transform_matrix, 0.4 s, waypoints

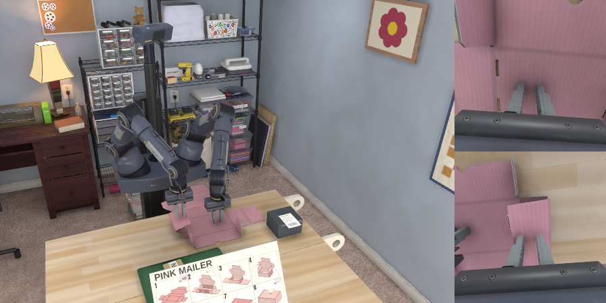R 536 -44 88, 0 0 -100, -5 -100 0, 20. L 548 127 15, 0 0 -100, -5 -100 0, 20. Base. Camera 1902 -429 1120, -81 36 -46, 40 92 1
right matrix: 0.999 -0.049 0.003 0.536 -0.049 -0.999 -0.003 -0.044 0.004 0.002 -1.000 0.088; gripper: 0.020
left matrix: 0.999 -0.049 0.001 0.548 -0.049 -0.999 0.001 0.127 0.001 -0.001 -1.000 0.015; gripper: 0.020
base: 0.000 0.000 0.000

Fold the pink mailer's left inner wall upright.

right matrix: 0.999 -0.048 0.002 0.536 -0.048 -0.999 0.000 -0.067 0.003 0.000 -1.000 0.106
left matrix: 0.999 -0.050 0.000 0.548 -0.050 -0.999 0.002 0.127 -0.001 -0.002 -1.000 0.007
